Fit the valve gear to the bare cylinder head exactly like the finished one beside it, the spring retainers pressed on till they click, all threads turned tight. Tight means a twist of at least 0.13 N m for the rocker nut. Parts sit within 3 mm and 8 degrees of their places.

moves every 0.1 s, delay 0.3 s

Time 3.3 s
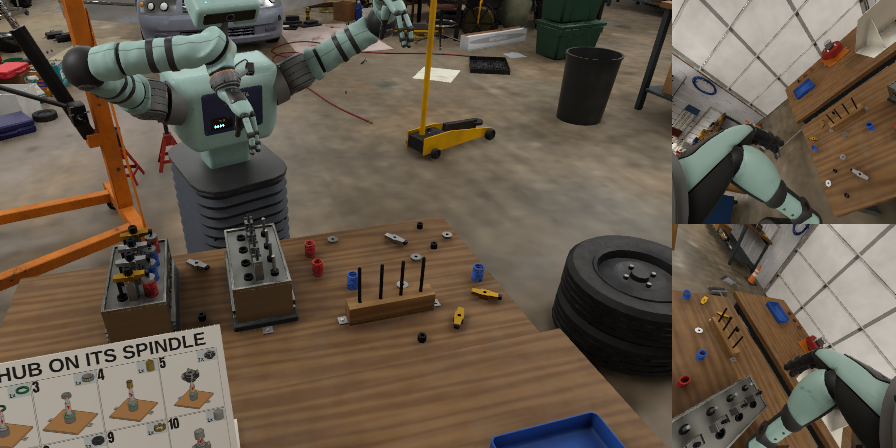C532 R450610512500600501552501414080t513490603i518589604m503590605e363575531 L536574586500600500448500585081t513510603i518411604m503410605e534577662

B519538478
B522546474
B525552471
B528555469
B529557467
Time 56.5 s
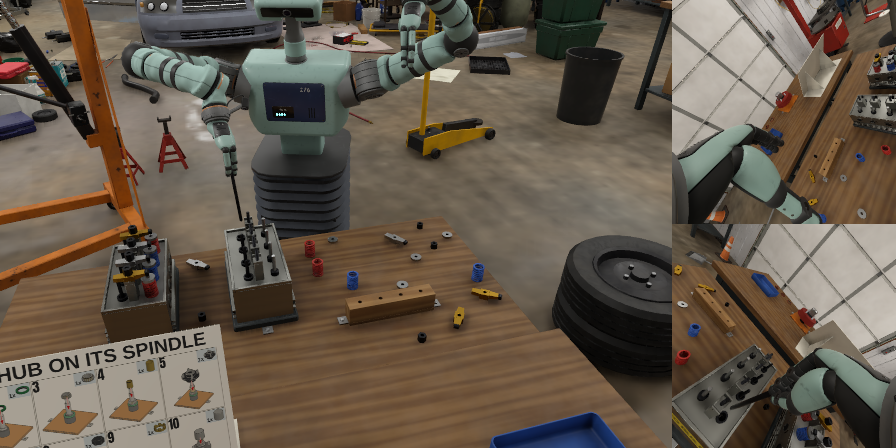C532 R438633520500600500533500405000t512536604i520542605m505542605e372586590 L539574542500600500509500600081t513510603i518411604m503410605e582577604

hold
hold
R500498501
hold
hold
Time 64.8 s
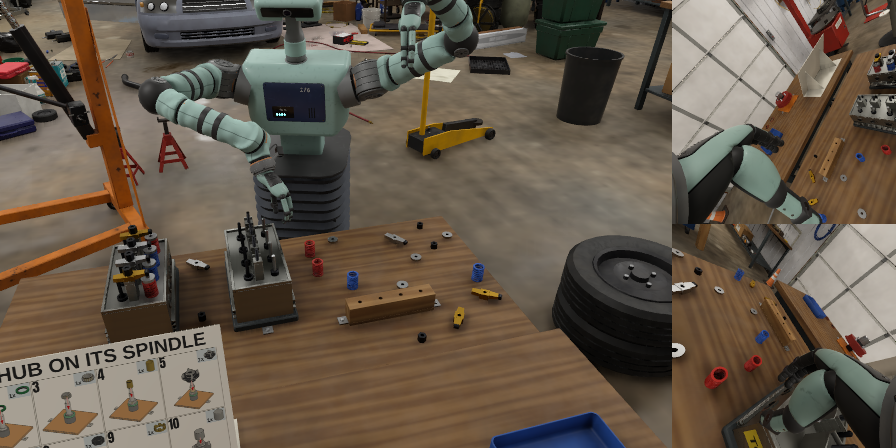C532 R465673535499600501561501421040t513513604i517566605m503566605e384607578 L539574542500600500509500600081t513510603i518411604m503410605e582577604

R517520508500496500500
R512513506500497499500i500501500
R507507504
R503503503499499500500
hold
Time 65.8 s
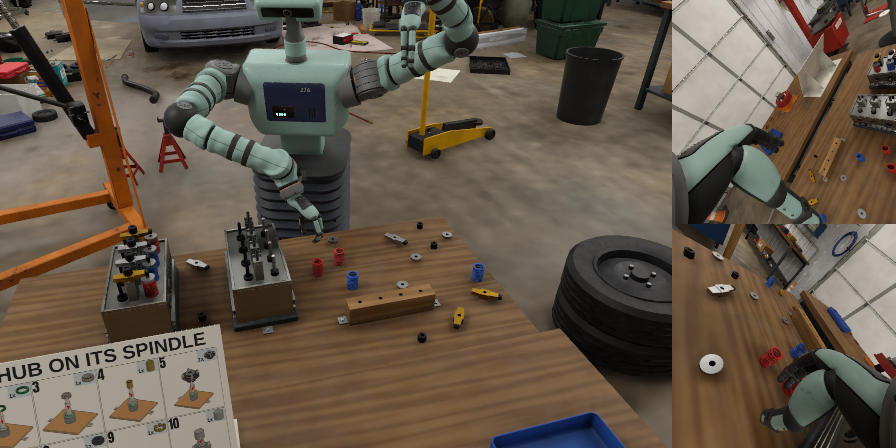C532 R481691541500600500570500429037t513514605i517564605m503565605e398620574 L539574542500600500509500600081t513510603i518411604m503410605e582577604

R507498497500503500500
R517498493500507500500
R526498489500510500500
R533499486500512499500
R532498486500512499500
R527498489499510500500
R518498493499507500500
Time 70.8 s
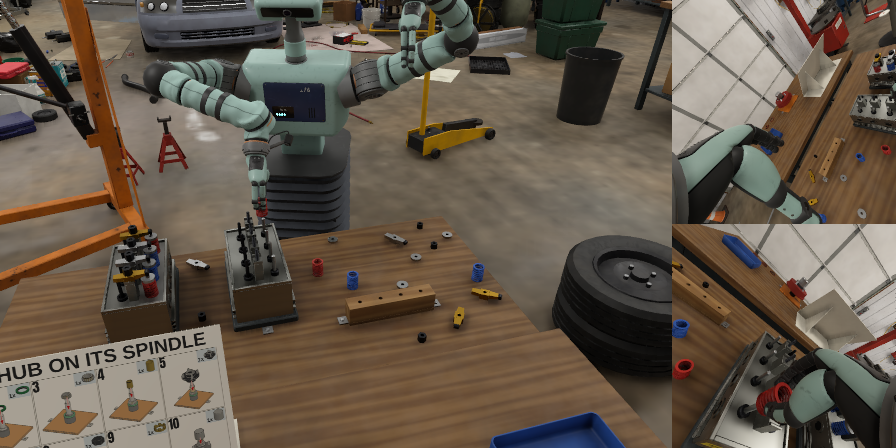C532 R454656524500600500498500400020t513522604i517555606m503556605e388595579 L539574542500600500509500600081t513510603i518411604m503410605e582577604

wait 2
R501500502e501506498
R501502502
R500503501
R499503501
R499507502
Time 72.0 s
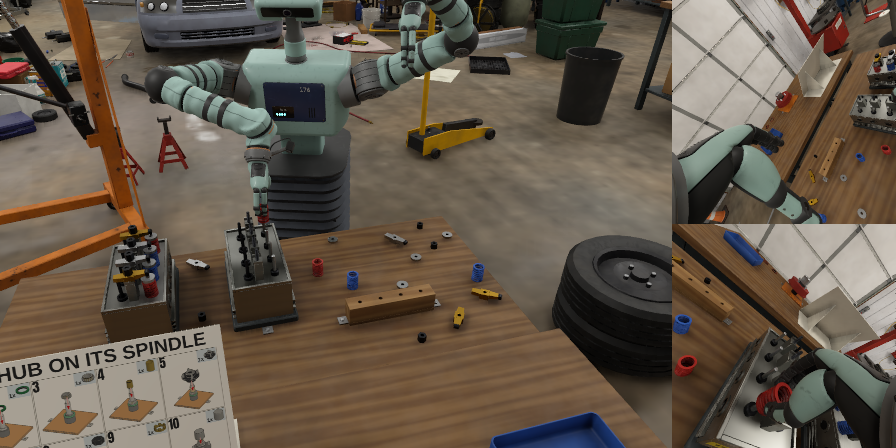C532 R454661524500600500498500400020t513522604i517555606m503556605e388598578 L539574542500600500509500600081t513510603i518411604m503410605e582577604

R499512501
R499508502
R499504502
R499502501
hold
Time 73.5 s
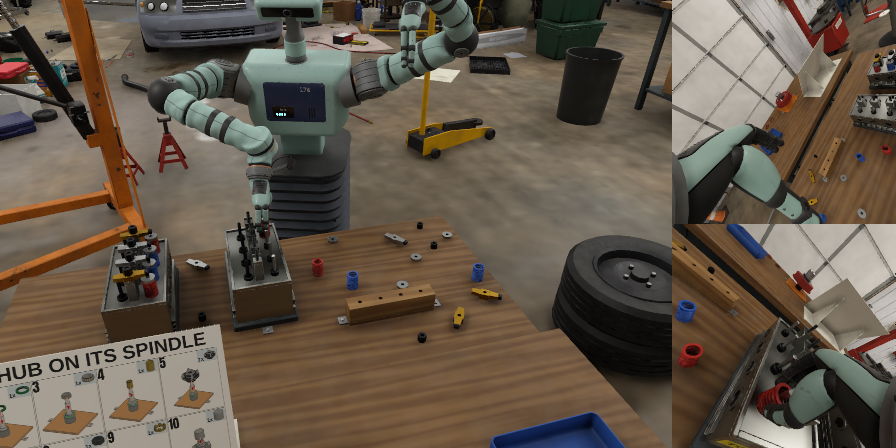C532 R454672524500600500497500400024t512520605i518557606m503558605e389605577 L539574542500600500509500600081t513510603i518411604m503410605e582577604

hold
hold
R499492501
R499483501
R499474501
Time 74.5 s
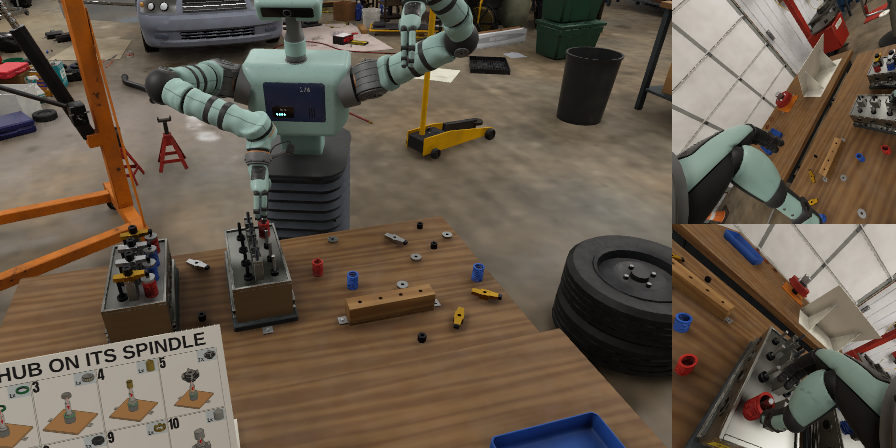C532 R454661524500600500498500400038t512514605i518565606m503565605e389599578 L539574542500600500509500600081t513510603i518411604m503410605e582577604

hold
R499497501
hold
hold
hold
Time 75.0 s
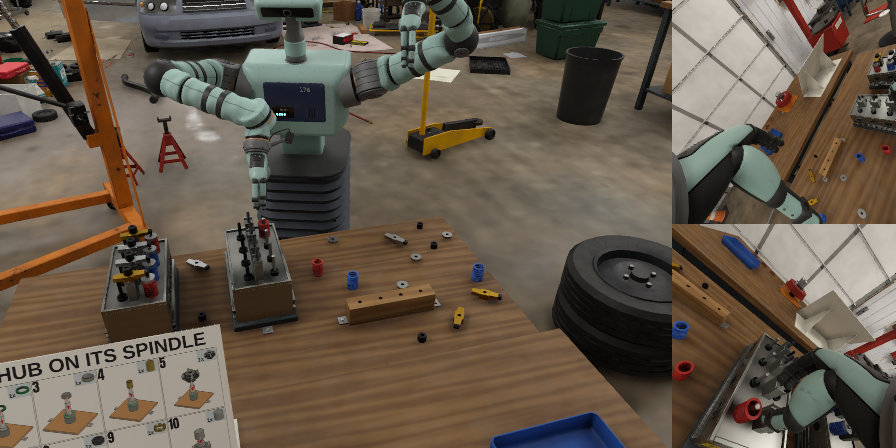C532 R454654524500600500498500400038t512514605i518565606m503565605e388594579 L539574542500600500509500600081t513510603i518411604m503410605e582577604

B501500505
B502501513
B503502522
B504503531
B505504540
B506505548
B507505555
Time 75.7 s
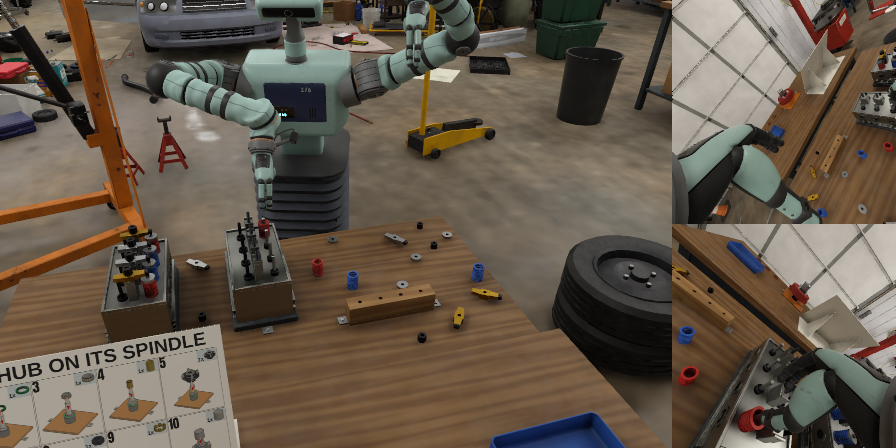C532 R459654523500600500501500400038t512514605i518565606m503565605e392594576 L543573544500600500505500600081t513510603i518411604m503410605e585577607

B508506561
B509507567
B509507571
B510507575
B510508578
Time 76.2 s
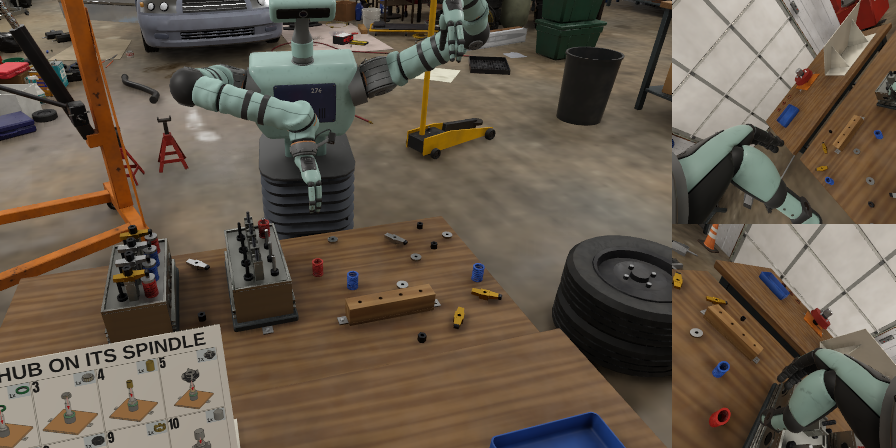C532 R489654519500600500520500402038t512514605i518565606m503565605e413594558 L568573556500600500486500599081t513510603i518411604m503410605e596577627

B510508579
B510508579
B510508579
B510508577
B510507575
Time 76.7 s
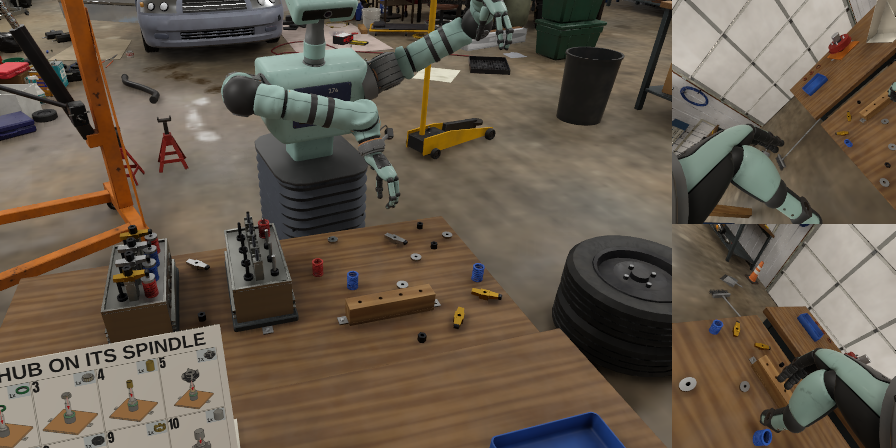C532 R534654525500600500548500412038t512514605i518565606m503565605e449594541 L598574583500600500458500591081t513510603i518411604m503410605e605577659

B509507570
B508506566
B508506560
B507505553
B506504545
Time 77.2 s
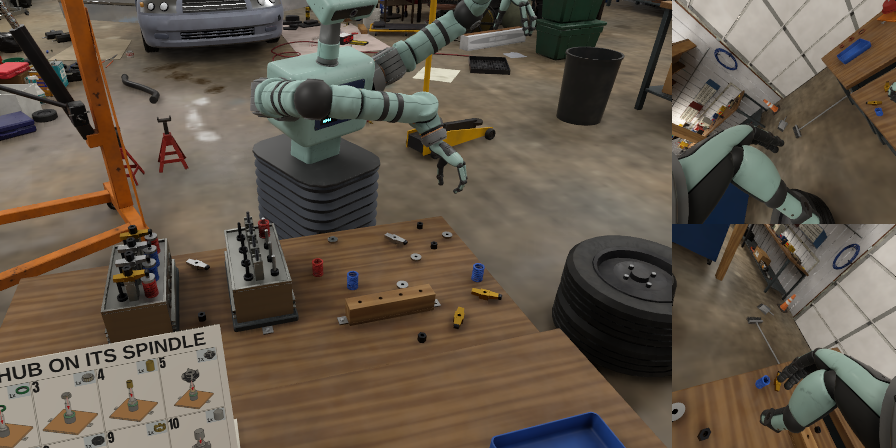C532 R575654544500600500571500430038t512514605i518565606m503565605e489594535 L620574618500600500434500575081t513510603i518411604m503410605e604577693

B505503538
B504503530
B503502520
B501501511
hold
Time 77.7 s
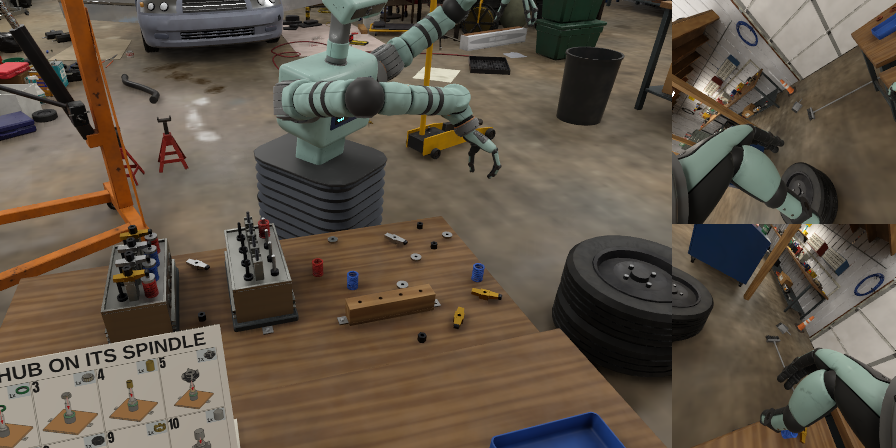C532 R599654563500600500583500445038t512514605i518565606m503565605e516594537 L629574645500600500421500561081t513510603i518411604m503410605e599577714

hold
hold
hold
hold
hold
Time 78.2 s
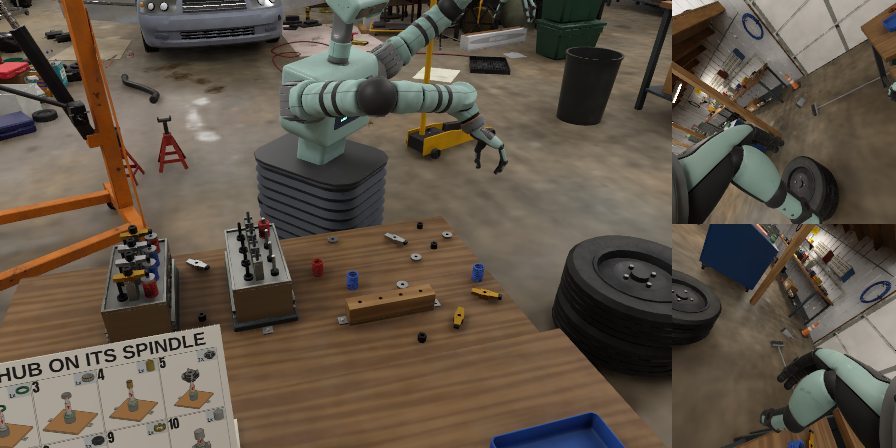C532 R603654568500600500586500448038t512514605i518565606m503565605e522594538 L629573650500600500418500557081t513510603i518411604m503410605e597577719

hold
hold
R496503492500501500500
R495509484500502500500
R493516474500503500500
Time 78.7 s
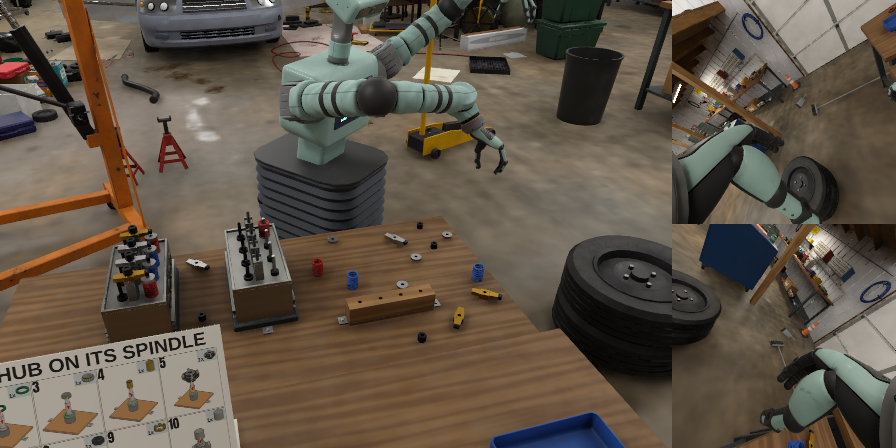C532 R603654568500600500586500448038t512514605i518565606m503565605e522594538 L630574650500600500418500557081t513510603i518411604m503410605e597577719

R491522466500504500500
R490524462500505500500
R489525460500505500500
R489525460500505499500
R489526460500505499500
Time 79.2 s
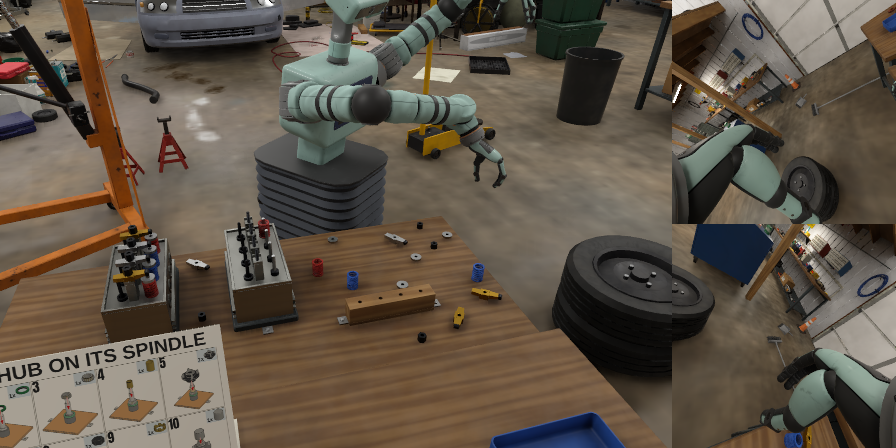C532 R600661557500600500583500444038t512514605i518565606m503565605e518598533 L629574650500600500418500557081t513510603i518411604m503410605e597577719

R490526460500505500500
R490525460500505500500
R490524461499505500500
R490523464499505500500
R491520469500504500500
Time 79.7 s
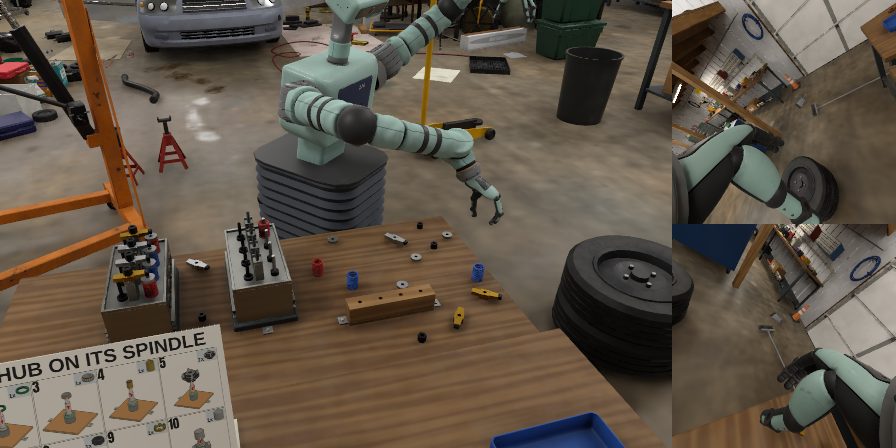C532 R595676535500600500577500437038t512514605i518565606m503565605e510608526 L629573650500600500418500557081t513510603i518411604m503410605e597577719

R493516475500503499500
R495510483500503499500
R496505490
R497502496
hold
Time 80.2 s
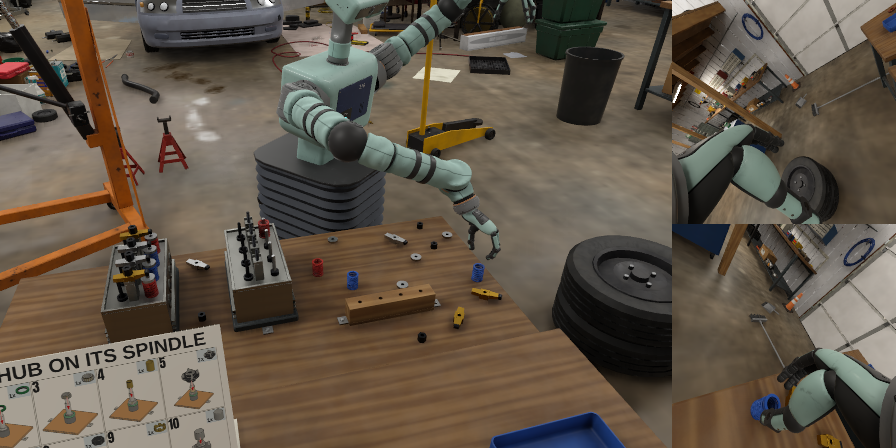C532 R591689516500600500572500431038t512514605i518565606m503565605e505616523 L629574650500600500418500557081t513510603i518411604m503410605e597577719

hold
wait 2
R500498501
hold
hold
R499498501
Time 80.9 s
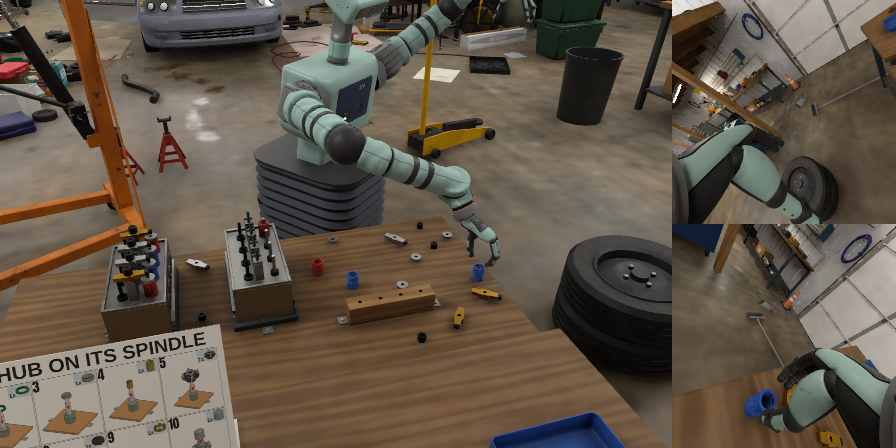C532 R590691514500600500571500430038t512514605i518565606m503565605e504617523 L629574650500600500418500557081t513510603i518411604m503410605e597577719

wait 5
R499505500
R499511499
R499513498
R498514499t500505500i500496500m500497500
R499511501t500507500i500493500m500495500
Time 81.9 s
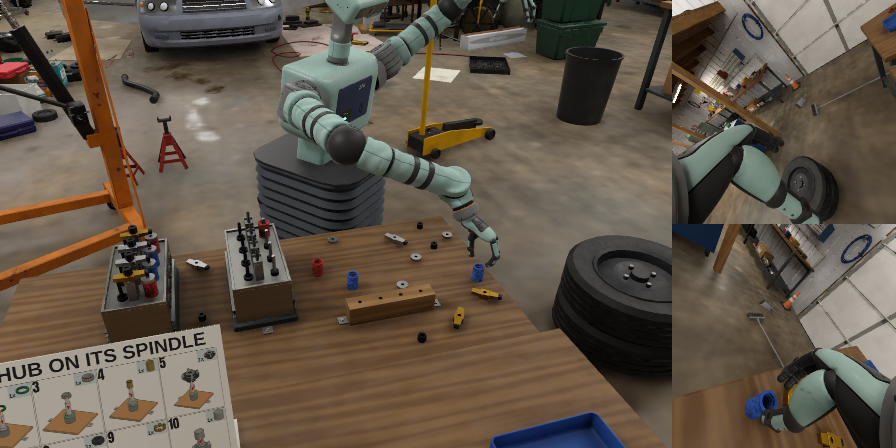C532 R590692514500600500571500430038t512514605i518565606m503565605e505618523 L629573650500600500418500557081t513510603i518411604m503410605e597577719

R499507500t500507500m500495500
R498503500t500506500i500493500m500495500
Rt500505500i500493500m500495500
R499499500t500505500i500495500m500495500
Rt500500499i500499500m500494500
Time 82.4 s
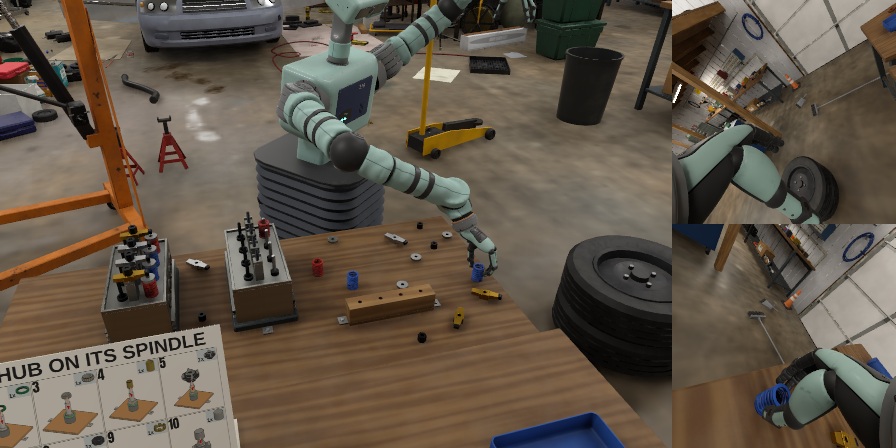C532 R590699513500600500571500430028t512519605i518559606m503561605e506622524 L629574650500600500418500557081t513510603i518411604m503410605e597577719

Rt501505498i500496498m500499499
Rt501510497i500493498m501499499
Rt501512497i500493498
Rm500498499
R499494501t501510498m500497499
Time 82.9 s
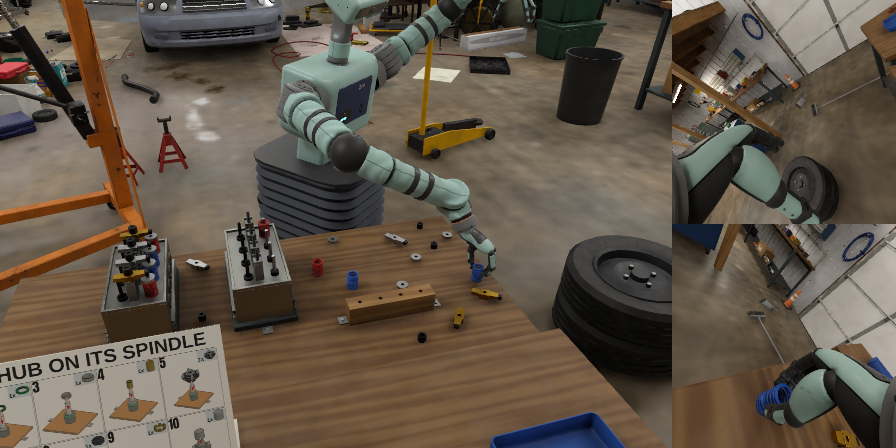C532 R590699513500600500571500430022t513521605i518555606m503556606e506622524 L629574650500600500418500557081t513510603i518411604m503410605e597577719

R499488501i499493498
R499480500t501510498
R499473500
R499471501
R498474500t501511497i500492498m500496499
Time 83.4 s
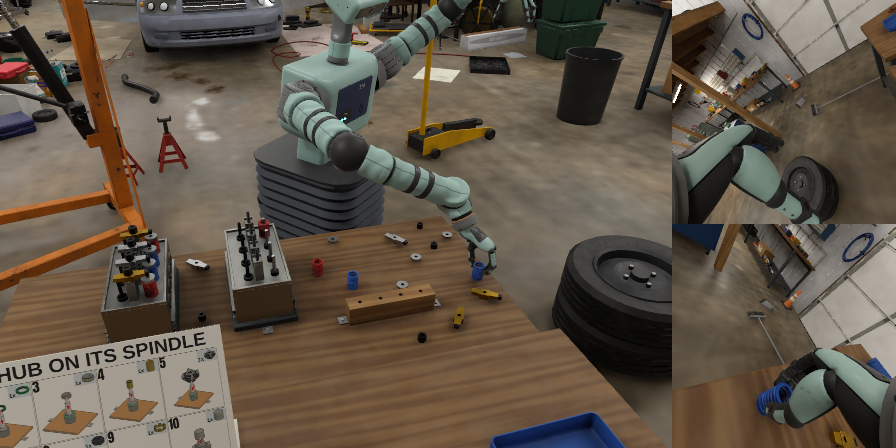C532 R591697513500600500571500430020t512523604i518554606m503557605e506621524 L629574650500600500418500557081t513510603i518411604m503410605e597577719

R499479501t501513497i500491498
R499485500
R499492500
Ri499491497
hold
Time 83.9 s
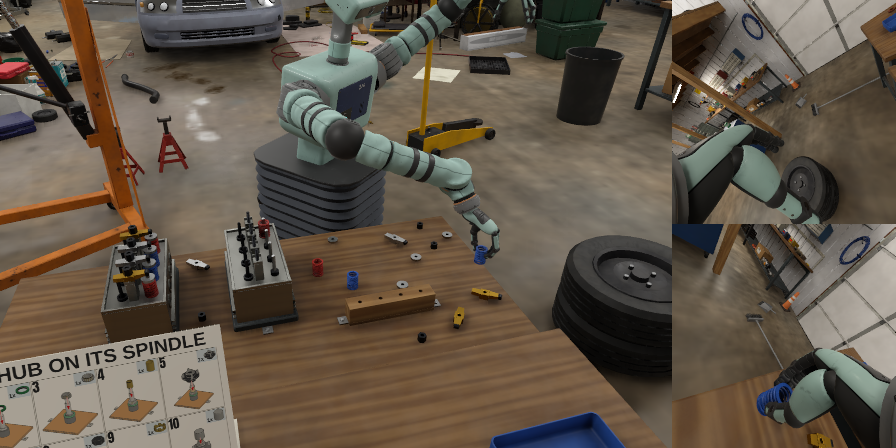C532 R590684513500600500571500430020t512523604i518554606m503557605e504613523 L629573650500600500418500557081t513510603i518411604m503410605e597577719

R499498501
hold
B498500496
B493498484
B486496467
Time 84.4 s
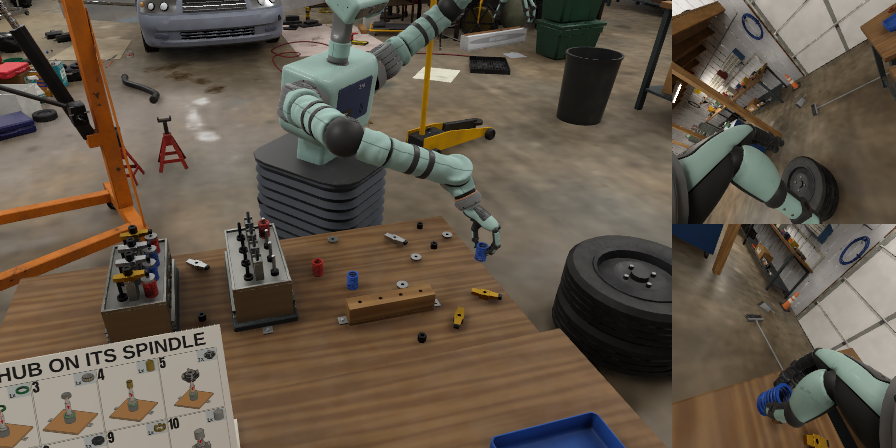C532 R590683513500600500571500430020t512523605i518554606m503557605e503612522 L629574650500600500418500557081t513510603i518411604m503410605e597577719

B479495452
Rt503513496m500496498 B474495442
B472494436
B473494436
B475495441
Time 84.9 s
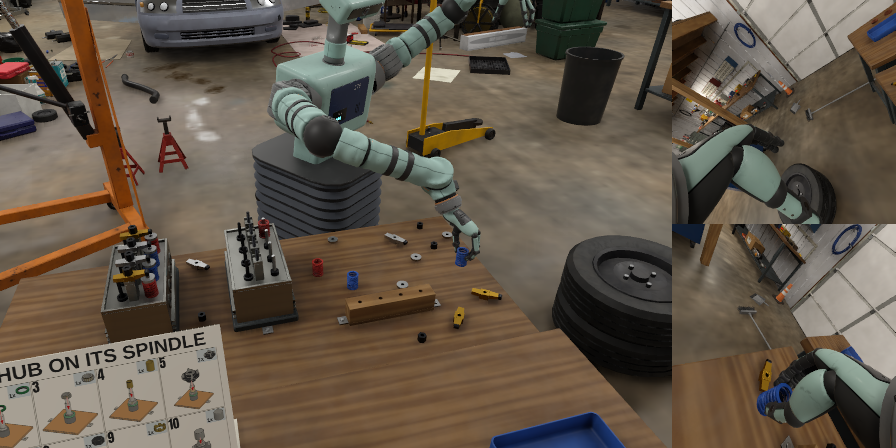C532 R573683507500600500564500423020t512523605i518554606m503557605e486612524 L624574639500600500424500565081t513510603i518411604m503410605e597577711

B479496452
B485497466
B493498483
hold
R501499500500500501500
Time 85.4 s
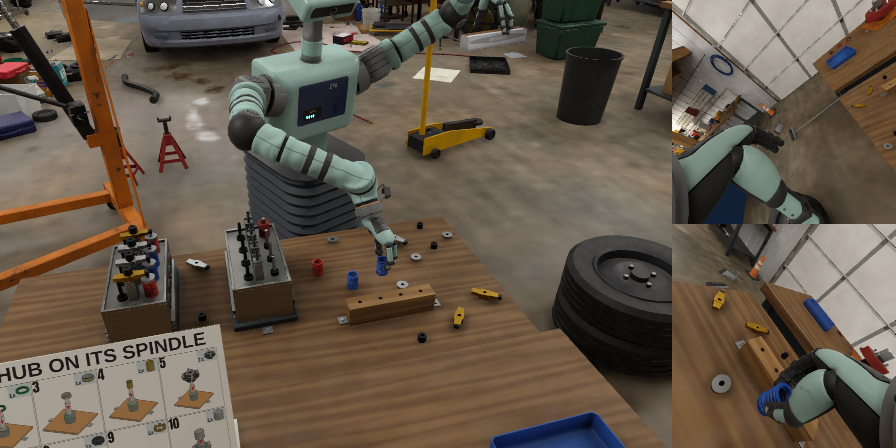C532 R524683499501600500545500411019t513523604i518554606m503556605e445612535 L604573616500600500440500580081t513510603i518411604m503410605e595577692

Rt501512497m501496499
hold
hold
hold
hold
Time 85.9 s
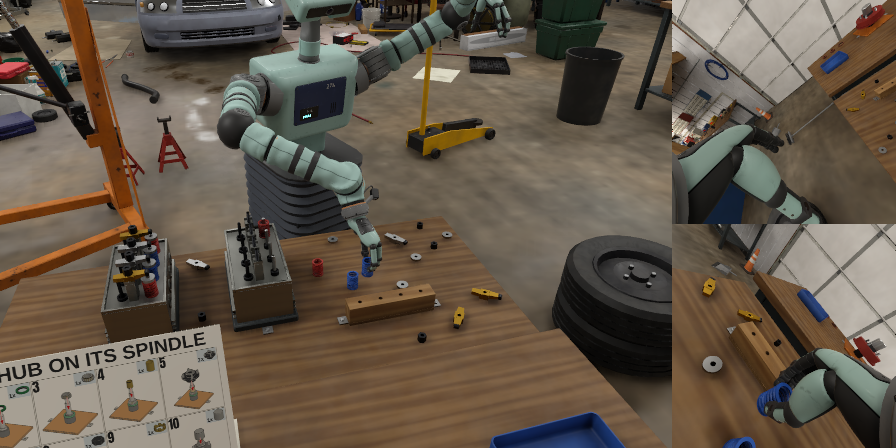C532 R519683498500600500543501410019t513523604i518554606m503556605e440612537 L602574613500600500443500582081t513510603i518411604m503410605e595577689

hold
hold
R492494501500502500500
R482488501500504500500
R472482500500506500500
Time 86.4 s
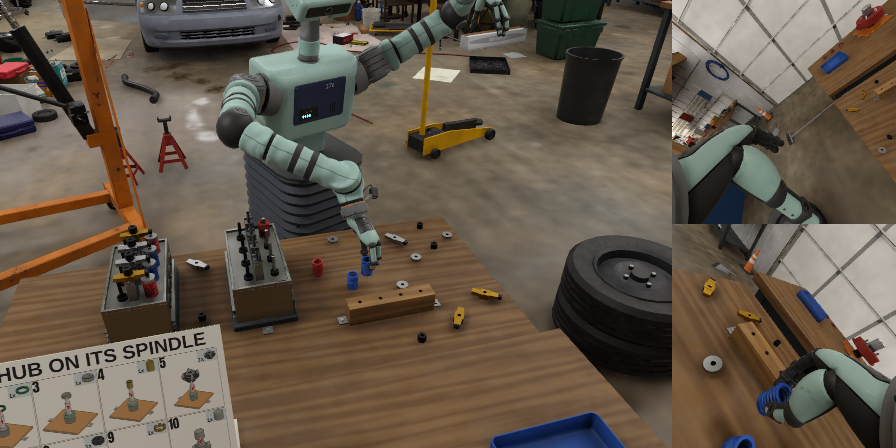C532 R518682498500600500543500410019t513523604i518554606m504556605e440612537 L602573613500600500443500582081t513510603i518411604m503410605e595577689

R464478499500508500500
R460475499500509500500
R459473499500510500500
R458473500500510500500
R457473500501510500500
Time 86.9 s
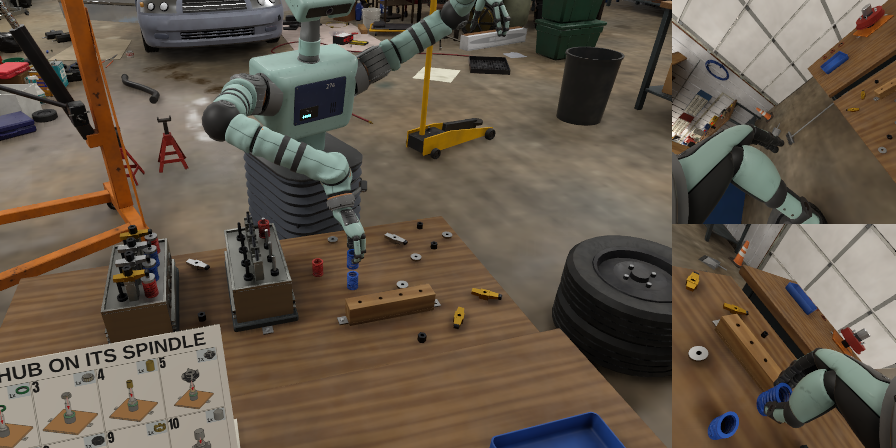C532 R508676498500600500535500406019t513523604i518554606m504556605e430606537 L602573614500600500443500582081t513510603i518411604m503410605e595577689

R457473499501510501500
R458474499500510501500
R458477499500510500500
R458482499500510500500
R463488500500509501500
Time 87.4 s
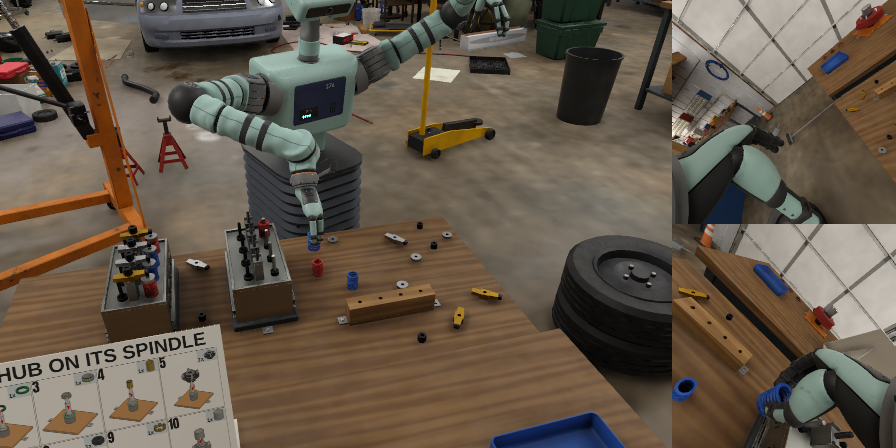C532 R485662498500600500517500401019t513523604i518554606m504556605e411597542 L602573613500600500443500582081t513510603i518411604m503410605e595577689

R470495500500507501500
R480499500500505501500t500513497
R488501500
R494501501501501500500
hold
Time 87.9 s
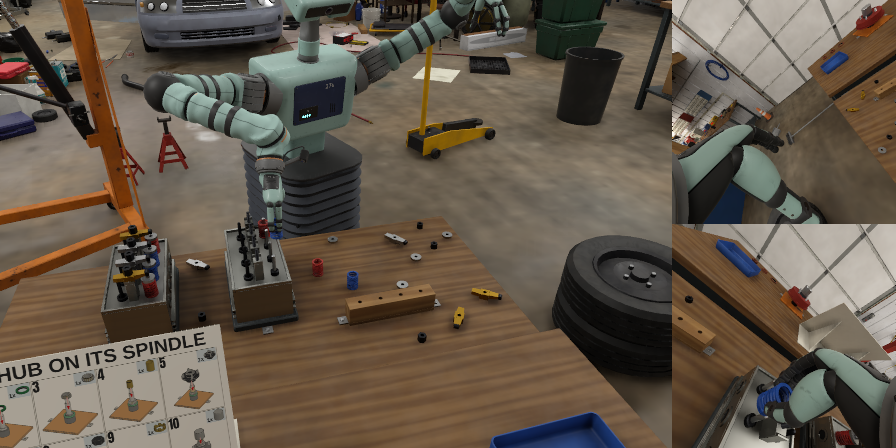C532 R464655497500600500500500400019t513523604i518554606m504556605e396594550 L601573613500600500443500582081t513510603i518411604m503410605e595577689

hold
hold
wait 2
R501500501
R501502501
R501503501
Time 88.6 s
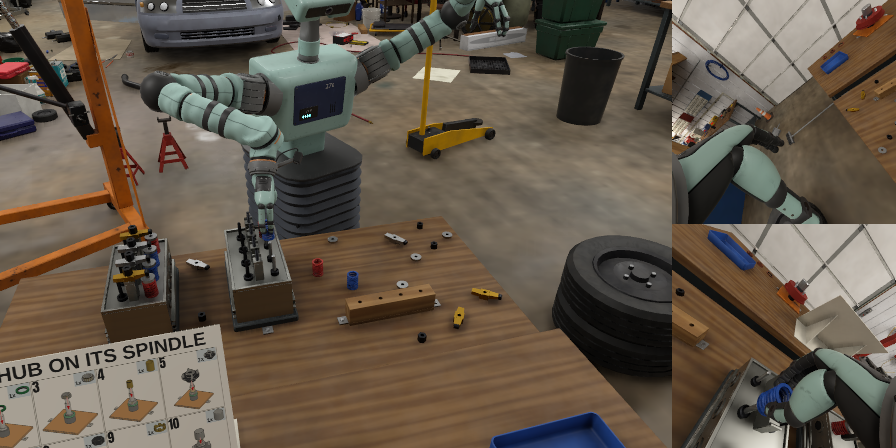C532 R461656497500600501497501400019t512523605i518553606m504556605e395594551 L601573613500600500443500582081t513510603i518411604m503410605e595577689

R500503502
R500507502
R500512501
R499516501
R499518501
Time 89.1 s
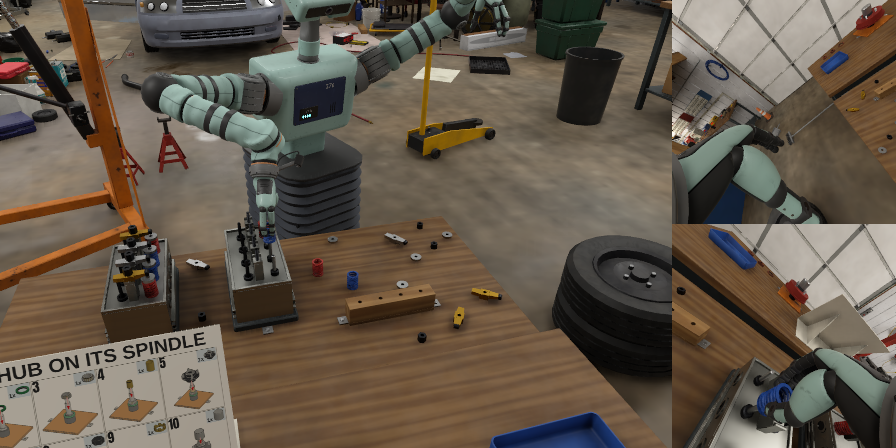C532 R462658497500600500497500400019t512523605i518553606m504556605e395595551 L602573613500600500443500582081t513510603i518411604m503410605e595577689

R500518501t502513496
R500515501
R499511501
R499507501
R500504501
